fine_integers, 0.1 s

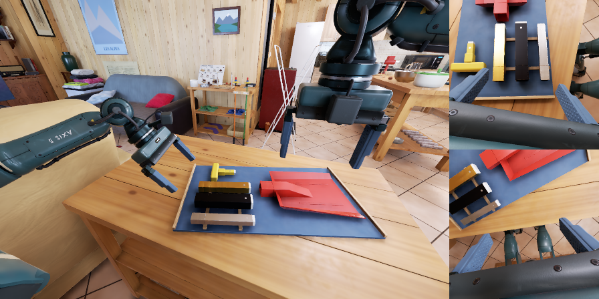R 412 -64 273, 0 0 -100, 0 -100 0, 110. L 433 246 151, 15 -59 -79, -99 -5 -16, 110. Base. Camera 116 26 434, 83 25 -50, 29 -96 0
41168,-6413,27255,31415,1,-9,11000,43274,24622,15058,19076,-19172,7900,11000,0,0,0

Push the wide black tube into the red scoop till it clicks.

41149,-6400,27283,31419,0,-2,11000,44532,21218,13874,19877,-18194,7241,11000,-13,-6,0
